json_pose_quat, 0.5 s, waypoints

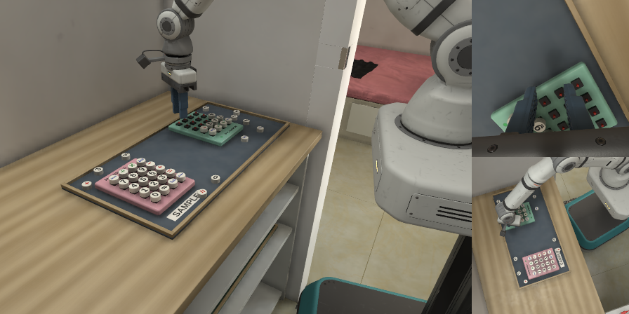R 658 -60 84, -1 0 -100, 77 -64 -1, 30. Base. Camera 278 765 482, 22 -83 -51, -96 -28 4
{"arm": {"position": [0.658, -0.060, 0.084], "rotation": [0.001, -0.906, -0.423, 0.004], "gripper": 0.030}, "base": [0.000, 0.000, 0.000]}

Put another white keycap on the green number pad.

{"arm": {"position": [0.719, 0.052, 0.074], "rotation": [0.003, -0.648, -0.762, 0.004]}}
